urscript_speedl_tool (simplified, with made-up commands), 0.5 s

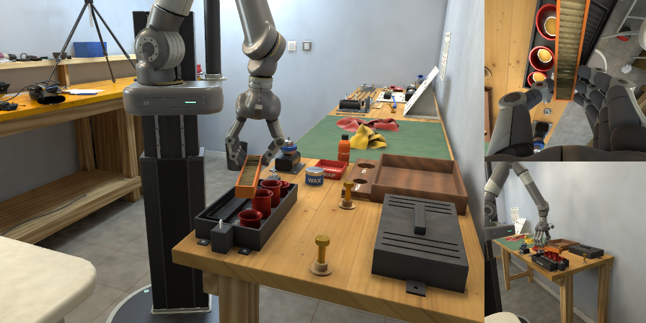R 27 293 960, -9 100 1, -99 -9 9, 38, tips 0 -32 176, 30 30 178, 0 29 178, -30 28 178. Base. Camera 440, 0 30 95, 100 0 0

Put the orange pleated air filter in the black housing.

speedl(in_tool([-0.042, 0.032, 0.102, 0.01, -0.05, 0.58]), a=5)
rq_move(217)
set_thumb([0.000, 0.000, 0.000])
set_index([0.000, 0.000, 0.000])
set_middle([0.000, 0.000, 0.000])
set_ring([0.000, 0.000, 0.000])
set_base([0.000, 0.000, 0.000])
